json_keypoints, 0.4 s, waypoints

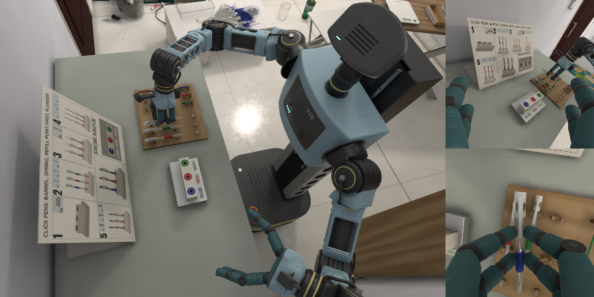R 533 -146 98, 17 19 -97, 20 -97 -16, 5, tips 19 -10 131, 19 11 131, -19 10 131, -19 -11 131. L 433 321 306, 61 -73 -30, -66 -68 32, 112, tips 19 66 131, 19 -66 131, -19 -66 131, -19 66 131. Base. Camera 556 362 875, -23 -41 -88, -96 27 12
{"right": {"points": [513.0, -169.2, 213.7, 530.5, -134.1, 99.6, 535.4, -158.0, 95.7], "thumb": [18.6, -9.9, 131.1], "index": [18.6, 11.1, 131.2], "middle": [-18.6, 10.4, 131.0], "ring": [-18.6, -10.7, 130.8]}, "left": {"points": [360.1, 409.3, 342.3, 390.0, 276.6, 327.5, 476.9, 366.1, 285.4], "thumb": [18.6, 66.1, 131.0], "index": [18.6, -66.1, 131.0], "middle": [-18.6, -66.1, 131.0], "ring": [-18.6, 66.1, 131.0]}, "base": [0.0, 0.0, 0.000]}

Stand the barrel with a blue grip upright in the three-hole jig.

{"right": {"points": [477.1, -129.8, 223.7, 511.7, -45.3, 145.3, 524.7, -59.0, 138.8], "thumb": [18.6, -1.0, 127.6], "index": [18.6, -2.6, 124.9], "middle": [-18.6, -2.2, 125.0], "ring": [-18.6, 1.6, 125.2]}, "left": {"points": [360.2, 409.1, 342.3, 390.1, 276.3, 327.4, 477.1, 366.0, 285.6]}}
